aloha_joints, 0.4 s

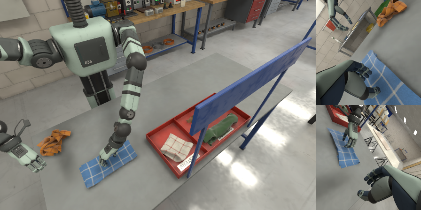R joints 157 52 -29 117 -10 -3 -76, 410 -395 140, 0 1 -100, 92 38 0, 27, tips 13 20 105, 18 59 105, 3 59 105, -11 59 102. L joints 90 -15 35 55 -2 -25 -77, 493 -153 31, 0 0 -100, -1 100 0, 36, tips 13 -15 104, 18 -64 106, 4 -64 105, -10 -64 102. Torso joints 835. Base. Camera 922 -155 770, -58 39 -72, 57 82 -1
[1.568, -0.262, 0.605, 0.965, -0.027, -0.441, -1.341, 0.45, 0.013, -0.015, 0.104, 0.018, -0.064, 0.106, 0.004, -0.064, 0.105, -0.010, -0.064, 0.102, 2.732, 0.908, -0.501, 2.047, -0.173, -0.052, -1.329, 0.33, 0.013, 0.020, 0.105, 0.018, 0.059, 0.105, 0.003, 0.059, 0.105, -0.011, 0.059, 0.102, 0.835, 0.000, 0.000, 0.000]

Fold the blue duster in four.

[1.522, -0.272, 0.588, 0.916, -0.035, -0.447, -1.353, 0.45, 0.013, -0.015, 0.104, 0.018, -0.064, 0.106, 0.004, -0.064, 0.105, -0.010, -0.064, 0.102, 2.732, 0.908, -0.501, 2.047, -0.173, -0.052, -1.329, 0.33, 0.013, 0.020, 0.105, 0.017, 0.059, 0.105, 0.003, 0.060, 0.105, -0.011, 0.059, 0.102, 0.835, 0.000, 0.000, 0.000]
